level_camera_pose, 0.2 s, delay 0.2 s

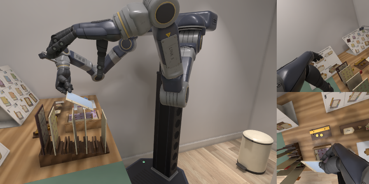R -336 201 735, 68 45 -57, -50 86 8, 0, tips 15 39 124, 17 51 125, 7 45 63, -10 42 56, -22 41 51. L -152 33 404, -47 87 17, 88 44 16, 96, tips 15 12 123, 21 -106 124, 4 -106 125, -13 -107 122, -28 -104 102. Base. Camera 371, 0 25 97, 100 -2 0
R416550434568545443450586508000t500500500i500500500m500500500r500500500l500500500 L462508351453587517588544516096t500500500i500500500m500500500r500500500l500500500 B500500500

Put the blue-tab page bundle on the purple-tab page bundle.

R415560437577534446473594521000t503522490i505478489r500500501
